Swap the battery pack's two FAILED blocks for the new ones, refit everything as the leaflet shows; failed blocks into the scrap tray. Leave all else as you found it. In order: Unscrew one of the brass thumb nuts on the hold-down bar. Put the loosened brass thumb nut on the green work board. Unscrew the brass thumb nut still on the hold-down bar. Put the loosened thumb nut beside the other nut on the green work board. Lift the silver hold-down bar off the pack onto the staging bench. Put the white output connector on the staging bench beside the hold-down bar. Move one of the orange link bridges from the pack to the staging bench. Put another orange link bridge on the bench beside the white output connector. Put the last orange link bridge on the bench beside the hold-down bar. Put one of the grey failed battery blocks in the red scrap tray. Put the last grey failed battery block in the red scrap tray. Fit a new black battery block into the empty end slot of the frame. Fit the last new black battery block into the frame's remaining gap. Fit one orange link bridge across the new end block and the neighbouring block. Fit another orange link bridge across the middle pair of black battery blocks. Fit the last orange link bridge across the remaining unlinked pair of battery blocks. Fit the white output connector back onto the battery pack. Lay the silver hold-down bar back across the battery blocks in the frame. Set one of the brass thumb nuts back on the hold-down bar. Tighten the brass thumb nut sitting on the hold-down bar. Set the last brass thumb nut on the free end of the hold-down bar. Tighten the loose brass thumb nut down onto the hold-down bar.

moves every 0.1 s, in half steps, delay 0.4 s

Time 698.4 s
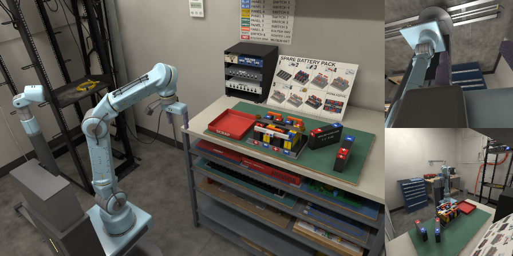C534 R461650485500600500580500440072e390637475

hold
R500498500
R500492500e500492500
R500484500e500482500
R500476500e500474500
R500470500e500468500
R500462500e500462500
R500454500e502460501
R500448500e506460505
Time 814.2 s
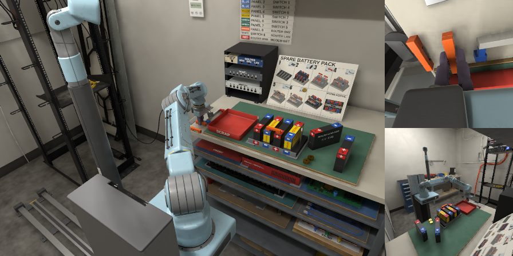C534 R489710573500600500561500580010e468635497

hold
R500502500500500500510
hold
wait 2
R499492498
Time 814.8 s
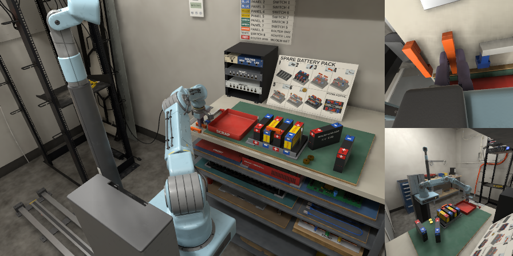C534 R489712573500600500561500580010e468637497

R499478498
R501458496500500500497
R506440492
R519438481500500500488
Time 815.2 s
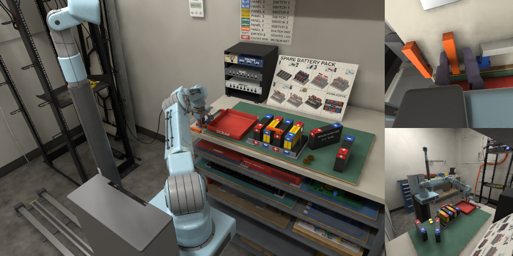C534 R489712573500600500561500580020e468637497

R541448469e501446483
R563460453
R579462438
R589462429
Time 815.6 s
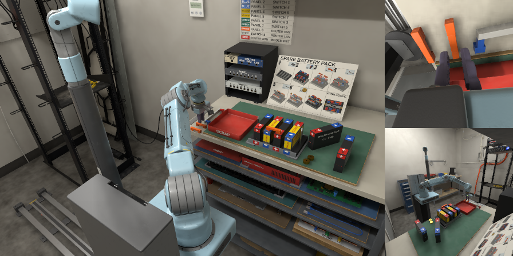C534 R489702571500600500560500580016e468631496

R592466426
R594468425498500499506e535446470
R592470426e535454472
R592468426500500500506e542456468
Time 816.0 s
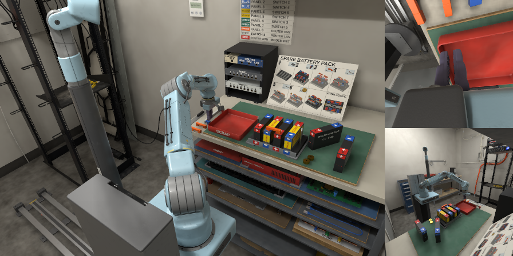C534 R504693560500600500561500580007e470618491

R594468425e548458466
R594470425500500500503e549464468
R592470426e549468470
R592472426e551474470
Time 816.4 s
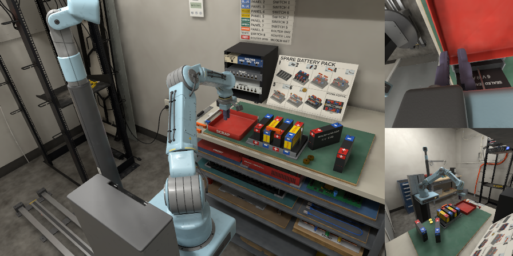C534 R524686544500600500561500580015e478605484

R590474426e551478470
R582478435e548484473
R566486448e540490479
R554494456e533496486
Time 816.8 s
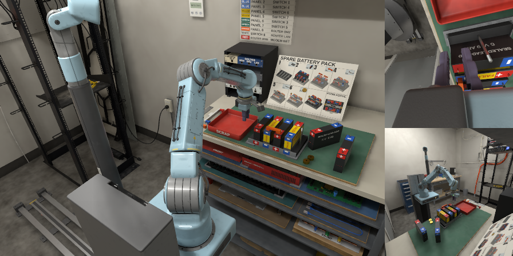C534 R545679528500600500560500580019e489596477

R548502460
R542508466
R534508473
R520506483
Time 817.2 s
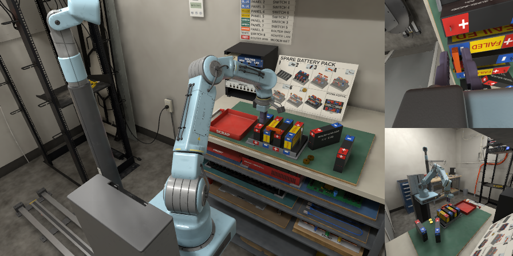C534 R562675515500600500560500580019e500593472

R510502493
hold
hold
hold
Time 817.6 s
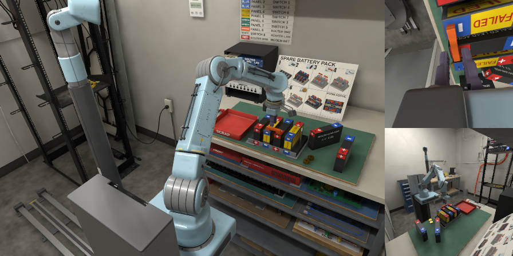C534 R570676508500600500561500580019e506593469

R498508501
R498516501
R496528501
R499532502
R501528504
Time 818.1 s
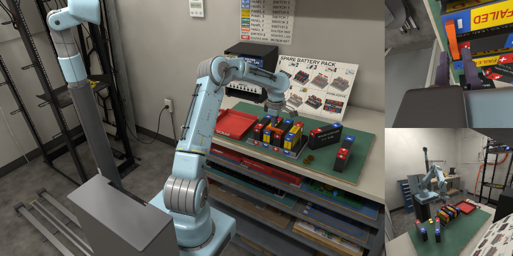C534 R571677507500600500560500580019e507593469

R503520503
hold
R501502502
R501500502500498500481
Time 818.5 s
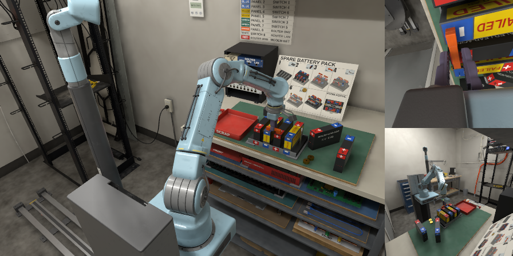C534 R571683508500600500560500580019e507595471

R500500500
hold
hold
hold
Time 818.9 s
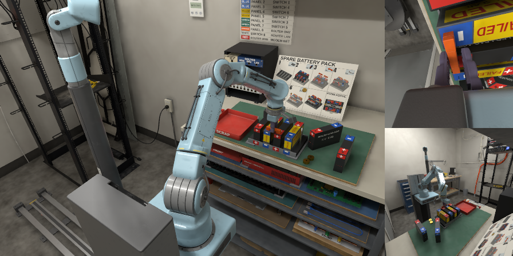C534 R571684508500600500560500580019e508596472

hold
hold
hold
R499488498
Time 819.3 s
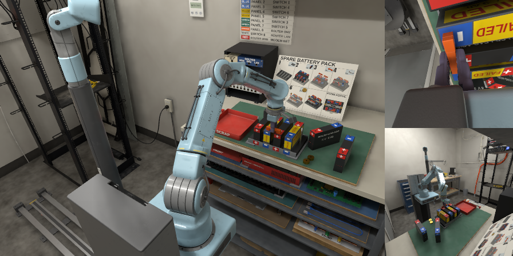C534 R571684508500600500560500580011e508596471

R499474498
R499458498e488486493
R497460503
R486470510
R472480519
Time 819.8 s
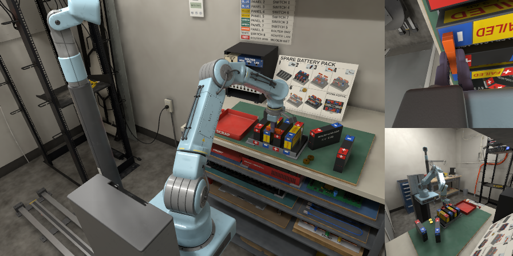C534 R571684508500600500560500580010e508596471

R447494537
R423504555
R408510562e441506525
R403512565
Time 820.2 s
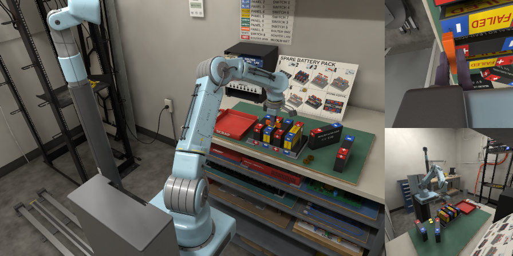C534 R570676509500600500560500580010e506593470

R400518570
R402520570
R404524567e442524528
R403528565e443532532
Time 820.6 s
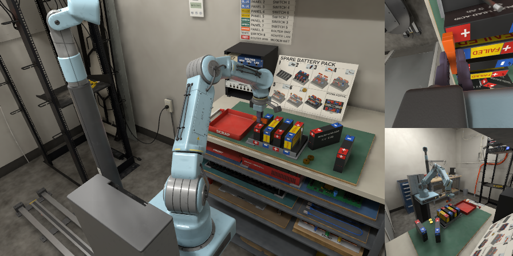C534 R555676519500600500560500580010e496593473

R400532569
R404532567
R404530567
R402530568e450548528
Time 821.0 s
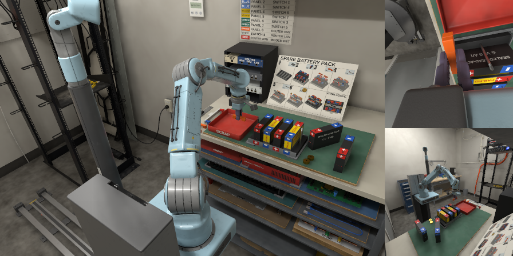C534 R533680534500600500560500580010e484597478

R402532568e451556530
R403534565
R405536565
R407542564
